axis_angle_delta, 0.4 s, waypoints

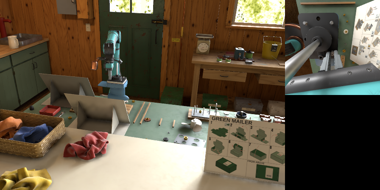R 604 143 284, 1 0 -100, 98 21 1, 12. Base. Camera 2323 780 967, -89 -20 -41, -22 97 2

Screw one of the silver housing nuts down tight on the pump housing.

position: -0.1 0.0 -0.1; rotation: 0.00 0.00 -1.00 28.0; gripper: 0.7
base: 0.0 0.0 0.0
